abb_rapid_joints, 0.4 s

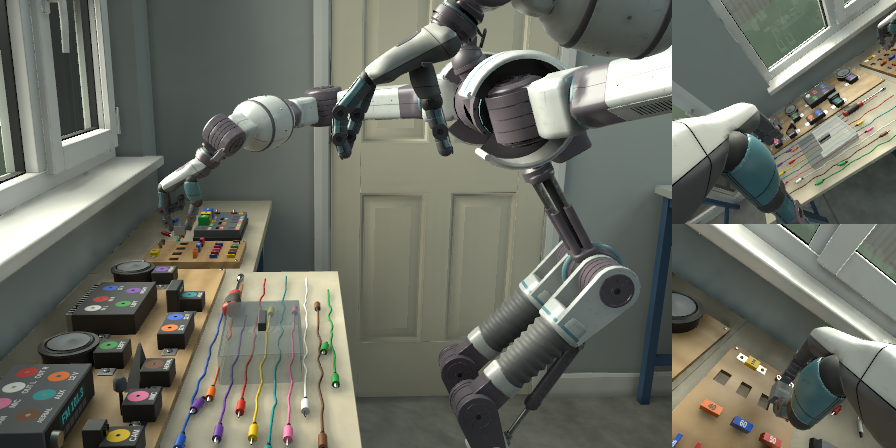R joints 115 37 -93 98 50 -66 67, 842 -75 81, 1 1 -100, 100 5 1, 8, tips 20 38 153, 24 78 155, 9 55 81. L joints 102 131 -53 128 112 -63 3, 362 582 369, 0 0 -100, -100 0 0, 119, tips 22 14 152, 30 -130 154, 6 -130 154. Torso joints 388. Base. Camera 445 1503 487, 0 -97 -25, -100 0 0
T_ROB_R: MoveAbsJ [115.3,37.2,-93.1,98.0,50.4,-66.1,67.3], vmax, fine, tool0;
T_ROB_R: g_MoveTo 8.2;
T_ROB_R: Set_thumb [20.1,37.9,152.5];
T_ROB_R: Set_index [23.7,78.4,154.8];
T_ROB_R: Set_middle [8.5,54.7,81.1];
T_ROB_L: MoveAbsJ [101.8,130.9,-53.0,127.6,112.2,-62.6,2.8], vmax, fine, tool0;
T_ROB_L: g_MoveTo 119.0;
T_ROB_L: Set_thumb [21.5,13.6,151.9];
T_ROB_L: Set_index [29.9,-129.7,153.6];
T_ROB_L: Set_middle [5.8,-130.2,154.5];
Set_torso [387.9];
Set_base [0.0,0.0,0.0];

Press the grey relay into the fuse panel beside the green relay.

T_ROB_R: MoveAbsJ [116.0,45.7,-92.8,102.4,51.9,-65.8,65.5], vmax, fine, tool0;
T_ROB_R: g_MoveTo 0.0;
T_ROB_R: Set_thumb [28.3,85.5,128.9];
T_ROB_R: Set_index [33.4,30.9,128.7];
T_ROB_R: Set_middle [8.6,55.6,79.1];
T_ROB_L: MoveAbsJ [101.8,130.9,-53.1,127.6,112.2,-62.6,2.7], vmax, fine, tool0;
Set_base [0.0,-0.1,0.0];
